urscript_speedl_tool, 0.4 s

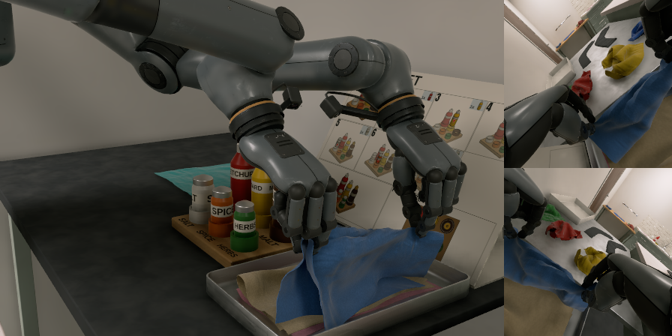R 63 274 625, 4 100 -1, 60 -4 -80, 0, tips 16 41 122, 24 54 123, 6 45 63, -14 43 56. L 226 284 715, 5 100 0, -51 3 86, 0, tips 16 -39 122, 24 -54 123, 6 -45 63, -14 -43 56. Base. Camera 390, 0 28 96, 100 -1 0

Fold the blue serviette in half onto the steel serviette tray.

speedl(in_tool([-0.001, 0.005, -0.005, 0.00, -0.02, 0.00]), a=5) # right
rq_move(255) # right
set_thumb([0.000, 0.000, 0.000]) # right
set_index([0.000, 0.000, 0.000]) # right
set_middle([0.000, 0.000, 0.000]) # right
set_ring([0.000, 0.000, 0.000]) # right
speedl(in_tool([0.001, -0.005, -0.001, 0.00, 0.01, 0.00]), a=5) # left
rq_move(255) # left
set_thumb([0.000, 0.000, 0.000]) # left
set_index([0.000, 0.000, 0.000]) # left
set_middle([0.000, 0.000, 0.000]) # left
set_ring([0.000, 0.000, 0.000]) # left
set_base([0.000, 0.000, 0.000])
